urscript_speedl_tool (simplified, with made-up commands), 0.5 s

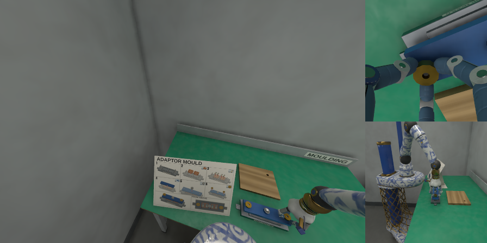R 512 736 166, 0 100 1, -33 -1 94, 23, tips 0 -19 146, 16 10 146, -18 11 146. Base. Camera 812, 0 63 78, 100 0 0

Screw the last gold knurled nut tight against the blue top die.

speedl(in_tool([0.000, 0.001, 0.000, 0.00, -0.02, 2.22]), a=5)
rq_move(240)
set_thumb([0.000, 0.000, 0.000])
set_index([0.000, 0.000, 0.000])
set_middle([0.000, 0.000, 0.000])
set_base([0.000, 0.000, 0.000])
